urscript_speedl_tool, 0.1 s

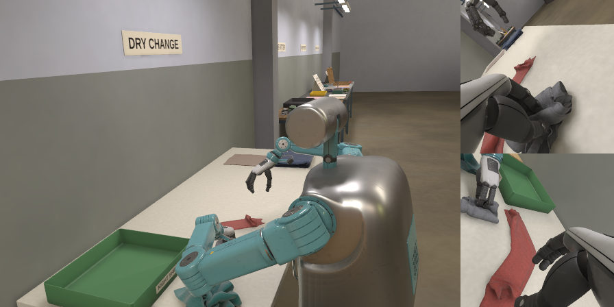R 105 573 1483, -7 100 -1, -97 -7 -25, 54, tips 15 12 125, 21 81 126, 4 81 126. L -39 715 1216, 6 98 16, -35 17 -92, 6, tips 16 -45 123, 21 -65 124, 4 -67 124. Base. Camera 1539, -1 26 96, 100 5 0

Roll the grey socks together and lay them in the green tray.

speedl(in_tool([0.000, 0.000, 0.000, 0.00, 0.00, 0.00]), a=5) # right
rq_move(111) # right
set_thumb([0.000, 0.000, 0.000]) # right
set_index([0.000, 0.000, 0.000]) # right
set_middle([0.000, 0.000, 0.000]) # right
speedl(in_tool([0.000, 0.000, 0.000, 0.00, 0.00, 0.00]), a=5) # left
rq_move(255) # left
set_thumb([0.000, 0.000, 0.000]) # left
set_index([0.006, 0.008, -0.009]) # left
set_middle([0.000, 0.000, 0.000]) # left
set_base([0.000, 0.000, 0.00])
